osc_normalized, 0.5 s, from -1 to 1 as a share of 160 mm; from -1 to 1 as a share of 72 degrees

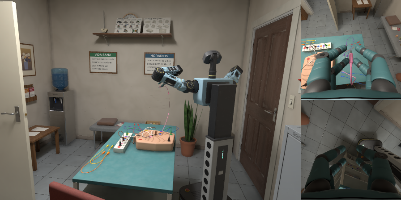R 372 -321 191, -2 -10 -99, -100 0 2, 24, tips 18 -20 131, 19 20 131, -19 20 131, -19 -20 131. L 373 347 483, 44 59 -67, 80 -60 0, 17, tips 19 17 131, 19 -17 131, -19 -11 131, -19 12 131. Base. Camera -1341 1139 693, 91 -36 -19, -37 -93 2

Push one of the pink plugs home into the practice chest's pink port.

[0.000, 0.000, 0.000, 0.000, 0.000, 0.000, 0.58, 0.000, 0.000, 0.000, 0.000, 0.000, 0.000, 0.000, 0.000, 0.000, 0.000, 0.000, 0.000, 0.446, -0.321, 0.520, 0.051, -0.050, -0.229, 0.69, 0.000, 0.000, 0.000, 0.000, 0.000, 0.000, 0.000, 0.000, 0.000, 0.000, 0.000, 0.000, 0.000, 0.000, 0.000]
